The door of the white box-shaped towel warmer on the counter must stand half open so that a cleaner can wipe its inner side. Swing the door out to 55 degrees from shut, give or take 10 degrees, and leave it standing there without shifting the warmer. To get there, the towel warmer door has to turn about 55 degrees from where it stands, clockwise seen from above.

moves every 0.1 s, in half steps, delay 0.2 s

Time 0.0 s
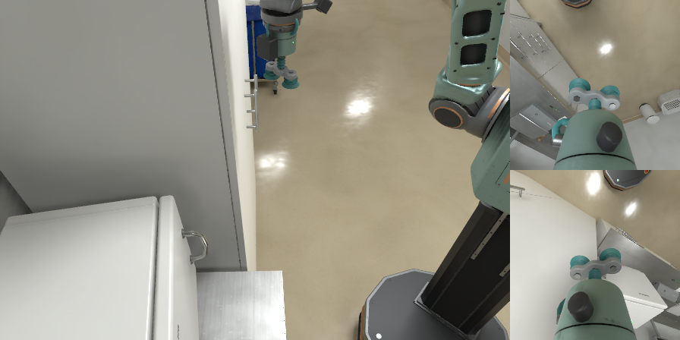C545 R507592397500600500571500430040e579539394 L632596218499600500571500429040e674543290

hold
Re504496505
Re513492514
Re517490518
Re517490518
R500504496499500503500
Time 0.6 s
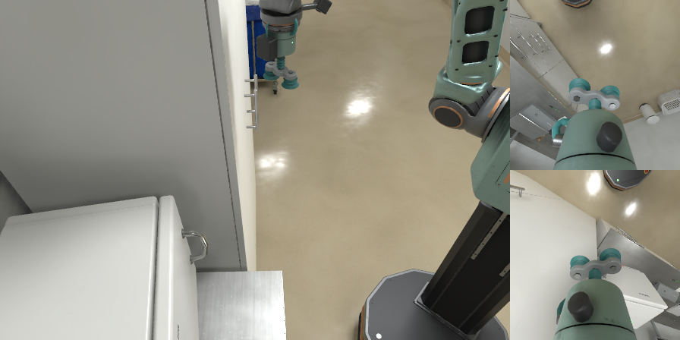C545 R507592397501600500571500430040e581538397 L632596218500600500571500429040e674543290

R502516486496502506500
R502532471494504512500e523504456
R500546458492506517500
R501558446491508522500
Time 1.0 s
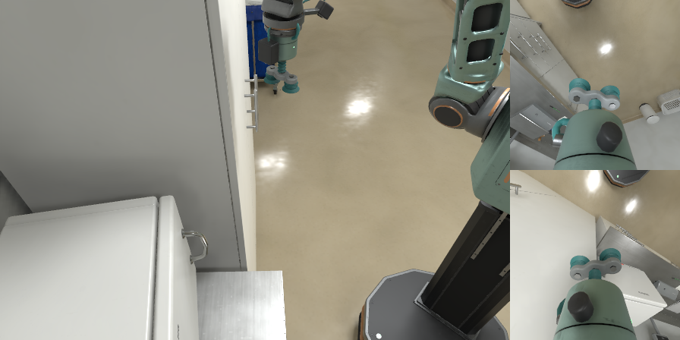C545 R508596394496600497570501429040e585537393 L632596218500600500571500429040e674543290

R501570437486508527500
R500576434485510529500
R495578434483512530500e533520444
R491576434482510533500e528510469
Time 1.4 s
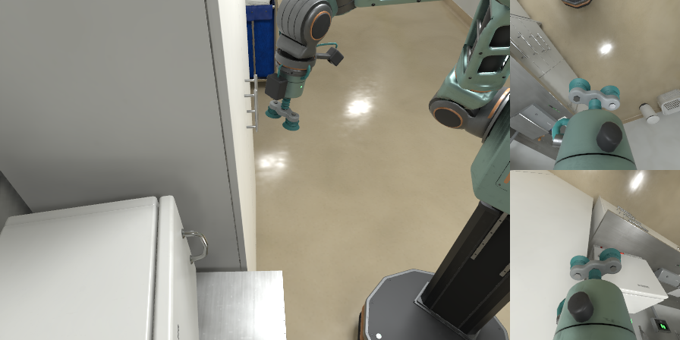C545 R507611381477597490564507424040e592542377 L632596218499600500571500429040e674543290

R490574436482510533500e519502489
R489570439484512532500e506502495
R486566442484512532500e493508490
R481562445481510531500e481512487
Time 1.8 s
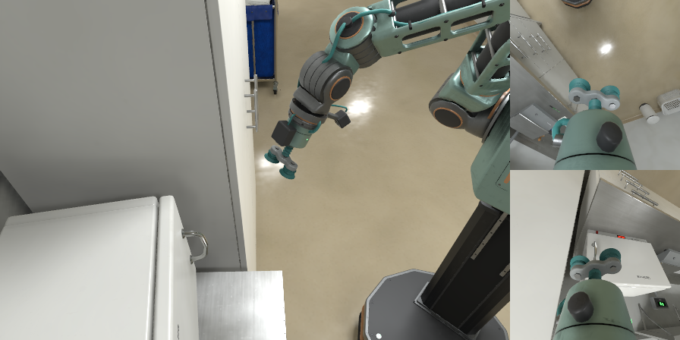C545 R505627367454587482555512418040e595543373 L632596218499600500571500429040e674543290

R477560447481512531500e469518481
R473558448482512533500e464524475
R473552453482512533500e457532469
R471550456482512533500e453542462
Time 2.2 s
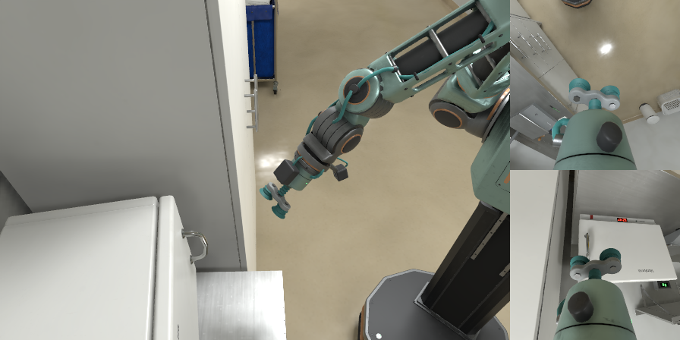C545 R500640356433571477545514412040e589547368 L632596218499600500571500429040e674543290

R467546458482510533500e451552457
R463544460481510531500e447560454
R461540465481512531500e443568454
R459536469482512533500e440578457
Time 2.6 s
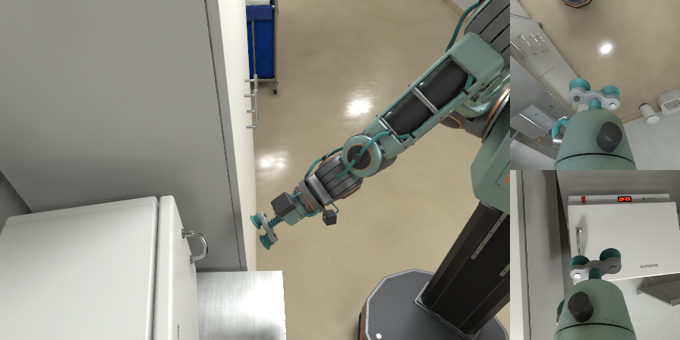C545 R493650347417550475535512407040e578558360 L632596218499600500571500429040e674543290

R455534470482512533500e439588460
R452530474482512533500
R449526480482512533500
R452520483483510530500
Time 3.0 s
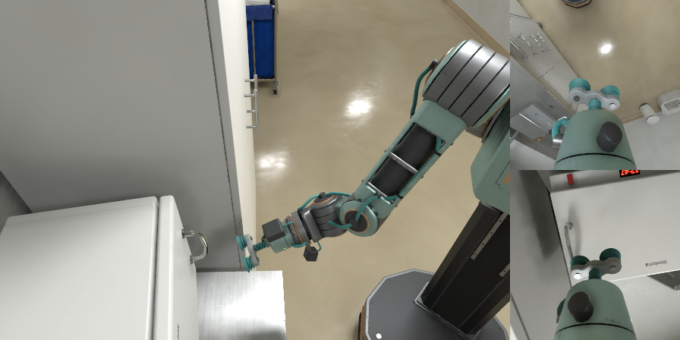C545 R483658341406526478525508403040e566576350 L632596218499600500571500429040e674543290

R456516487486510527500
R462510494488508521500
R471506496490506516500
R481502498494504512500
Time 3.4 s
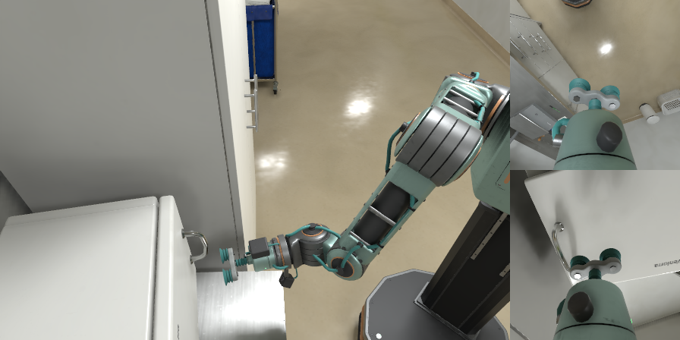C545 R474661338402505483517502401040e560595345 L632596218499600500571500429040e674543290

hold
hold
hold
hold
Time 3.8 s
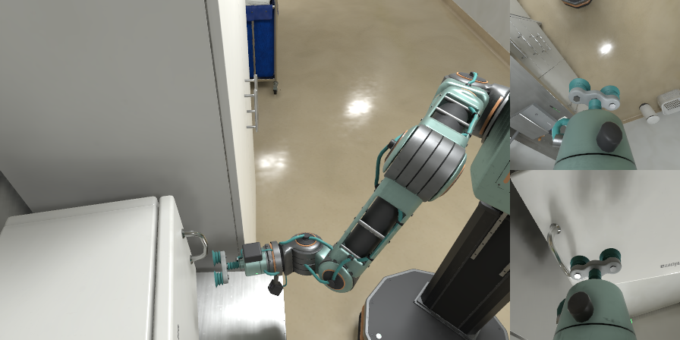C545 R471662337401500485515500401040e559599345 L632596218499600500571500429040e674543290

R460500495500500500460
R423498488
R430500489
R457500494
